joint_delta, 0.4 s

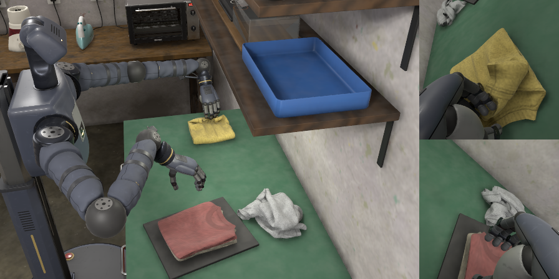R joints 82 69 -84 139 52 -79 72, 438 -229 944, 0 -1 -100, 100 1 0, 52, tips 15 13 125, 21 81 125, 4 81 125, -13 81 121, -28 83 110. L joints 70 36 -61 31 104 -88 -97, 626 364 829, 0 0 -100, -6 100 0, 21, tips 15 -29 124, 21 -64 125, 4 -64 125, -12 -66 122, -28 -67 110. Torso joints 648. Base. Camera 297 -1311 1856, 16 81 -56, 98 -21 -2

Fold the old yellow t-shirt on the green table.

R500500500500500500500501t500501500i500500500m500500500r500500500l500500500 L520480500421491479450499t500501499i500499500m500500500r500500500l500500500 B500500500
